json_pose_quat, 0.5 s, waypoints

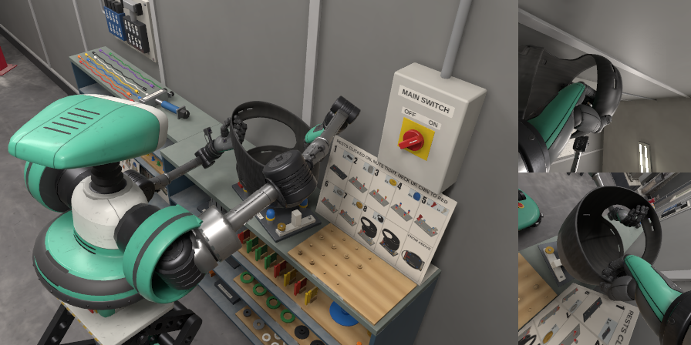R 668 -139 258, 24 -14 -96, -14 98 -17, 1, tips 16 51 122, 22 65 125, 4 69 125, -12 77 121, -29 59 108. L 611 183 291, -24 -27 93, -76 65 -1, 5, tips 14 -38 124, 21 -60 125, 4 -57 124, -12 -53 119, -27 -60 109. Base. Camera -293 -746 1095, 58 52 -62, 67 -75 0
{"right": {"position": [0.668, -0.139, 0.258], "rotation": [0.116, -0.079, 0.987, -0.079], "gripper": 0.001, "thumb": [0.016, 0.051, 0.122], "index": [0.022, 0.065, 0.125], "middle": [0.004, 0.069, 0.125], "ring": [-0.012, 0.077, 0.121], "little": [-0.029, 0.059, 0.108]}, "left": {"position": [0.611, 0.183, 0.291], "rotation": [0.894, 0.072, -0.167, 0.410], "gripper": 0.005, "thumb": [0.014, -0.038, 0.124], "index": [0.021, -0.060, 0.125], "middle": [0.004, -0.057, 0.124], "ring": [-0.012, -0.053, 0.119], "little": [-0.027, -0.060, 0.109]}, "base": [0.000, 0.000, 0.000]}

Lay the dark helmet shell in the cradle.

{"right": {"position": [0.668, -0.139, 0.250], "rotation": [0.114, -0.083, 0.986, -0.085], "gripper": 0.000, "thumb": [0.020, 0.078, 0.105], "index": [0.020, 0.045, 0.117], "middle": [0.004, 0.059, 0.121], "ring": [-0.012, 0.071, 0.119], "little": [-0.022, 0.066, 0.109]}, "left": {"position": [0.610, 0.183, 0.283], "rotation": [0.893, 0.073, -0.166, 0.412], "gripper": 0.000, "thumb": [0.015, -0.071, 0.108], "index": [0.020, -0.034, 0.114], "middle": [0.004, -0.054, 0.122], "ring": [-0.012, -0.049, 0.117]}}
